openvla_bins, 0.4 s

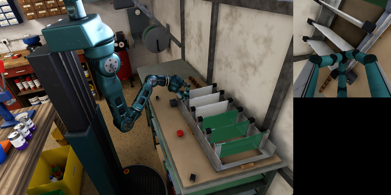R 235 -16 1026, 69 52 50, -70 66 28, 13, tips 0 -8 148, 16 9 152, -15 9 152. Base. Camera 766, -14 -81 -57

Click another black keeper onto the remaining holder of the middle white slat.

130 137 135 128 123 124 0 128 128 128 128 128 128 128 128 128 128 128 128
